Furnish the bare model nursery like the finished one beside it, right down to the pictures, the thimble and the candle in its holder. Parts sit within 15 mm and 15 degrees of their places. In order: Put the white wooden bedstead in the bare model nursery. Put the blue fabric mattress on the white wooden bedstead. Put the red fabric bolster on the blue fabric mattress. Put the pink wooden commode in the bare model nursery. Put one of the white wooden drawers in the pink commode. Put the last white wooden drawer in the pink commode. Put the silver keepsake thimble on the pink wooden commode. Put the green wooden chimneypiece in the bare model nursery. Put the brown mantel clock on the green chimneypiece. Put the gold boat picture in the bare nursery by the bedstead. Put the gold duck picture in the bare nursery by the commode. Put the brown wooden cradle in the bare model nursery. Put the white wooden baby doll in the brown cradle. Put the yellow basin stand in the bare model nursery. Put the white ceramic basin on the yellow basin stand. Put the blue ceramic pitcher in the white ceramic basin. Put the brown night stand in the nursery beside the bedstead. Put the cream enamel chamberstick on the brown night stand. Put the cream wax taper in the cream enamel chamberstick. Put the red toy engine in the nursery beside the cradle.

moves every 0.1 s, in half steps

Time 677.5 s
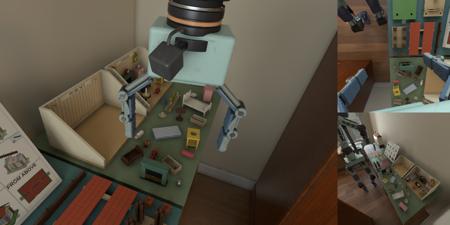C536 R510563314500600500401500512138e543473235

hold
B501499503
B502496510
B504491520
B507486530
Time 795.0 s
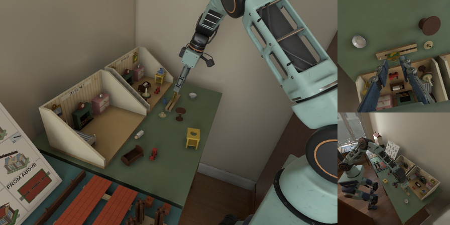C536 R524618463476597509465500406032e542512377

R496538502
R496532500501500502500
R496524500
R498516501
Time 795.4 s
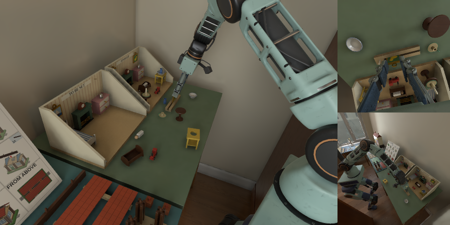C536 R523624463476597509465500406032e542515379

hold
hold
R500502500500500500490
R500502500500500500490
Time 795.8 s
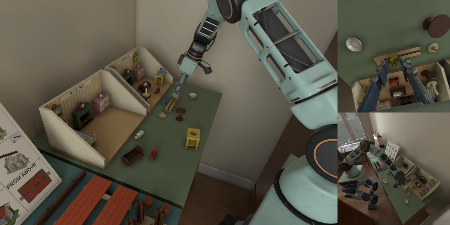C536 R523624463476596510465500406032e542515380

R500502500500500500490
R500502500500500500490
R500502500500500500488
hold
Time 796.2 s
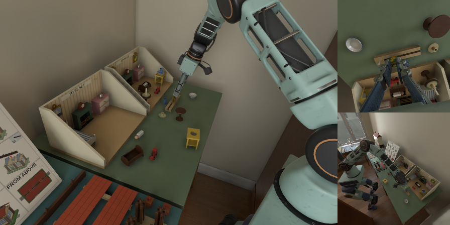C536 R523625463475596510465500406014e542515380

hold
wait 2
R500500500500500500496
hold
hold
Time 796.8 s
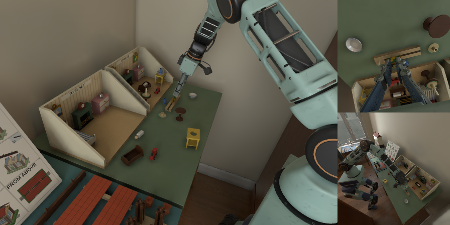C536 R523625463475596510465500406013e542515380

R500488500
R497474499
R487458493
R475448486e486478471
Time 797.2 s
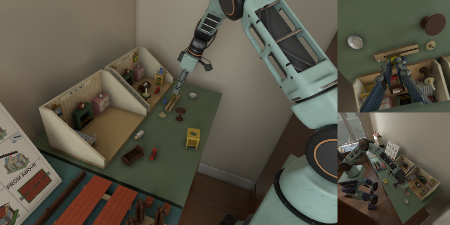C536 R522620463475596510465500406013e542512378

R457442472
R438442457499500498500
R429448451
R426456445
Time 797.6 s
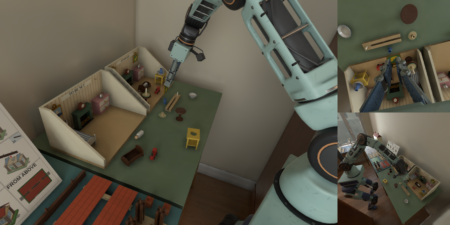C536 R510607454476597510465501406013e537506367

R425462443
R422464443
R418470443e474488448
R417476445e471496452
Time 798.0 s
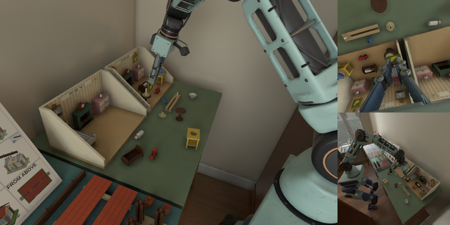C536 R493599442476597510465501406013e532501356

R415480451500502500500
R412482454
R407488461
R403496470
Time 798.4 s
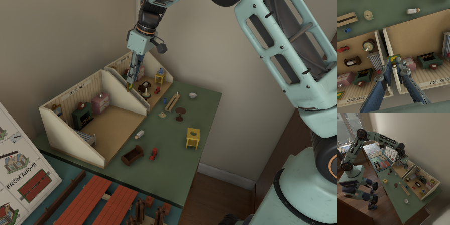C536 R476596433476597510464501407013e526503349

R403506485
R405510498
R418512510
R436512516
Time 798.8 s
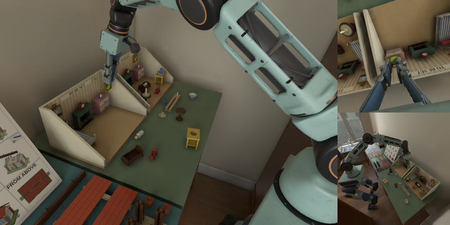C536 R454597430477597510464501407013e518514352

R458510514
R476506510
R489502505
hold
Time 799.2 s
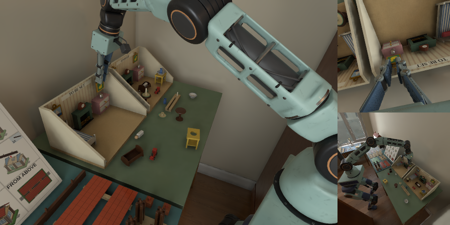C536 R447599433476597510464501407013e516521356

hold
hold
R496500502501500502500
R491500504502500504500
